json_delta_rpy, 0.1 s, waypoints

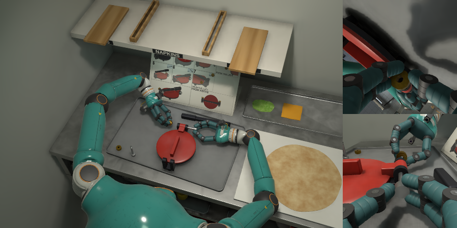R 547 62 43, -16 98 -12, 99 17 0, 8, tips 0 -14 146, 12 10 147, -12 13 147. L 531 199 43, -39 -80 -46, 82 -7 -57, 11, tips 0 18 146, 12 -3 145, -12 -17 147. Base. Camera -311 -379 1374, 52 34 -78, 47 -88 -7

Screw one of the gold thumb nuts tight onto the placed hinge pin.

{"right": {"position": {"x": -0.9, "y": 5.8, "z": 0.3}, "rotation": {"roll": 1.2, "pitch": 0.3, "yaw": 0.0}, "grip": 0.00, "thumb": {"thumb_x": 0.0, "thumb_y": 5.0, "thumb_z": -1.8}, "index": {"index_x": 0.0, "index_y": -1.2, "index_z": -0.3}, "middle": {"middle_x": 0.0, "middle_y": -7.5, "middle_z": -3.0}}, "left": {"position": {"x": 0.2, "y": 0.1, "z": 0.4}, "rotation": {"roll": -0.3, "pitch": -0.2, "yaw": 0.1}, "grip": 0.00, "thumb": {"thumb_x": 0.0, "thumb_y": -4.1, "thumb_z": -1.6}, "index": {"index_x": 0.0, "index_y": 0.2, "index_z": -0.3}, "middle": {"middle_x": 0.0, "middle_y": 5.6, "middle_z": -2.0}}, "base": {"forward": 0.0, "left": 0.4, "turn_left": 0.0}}
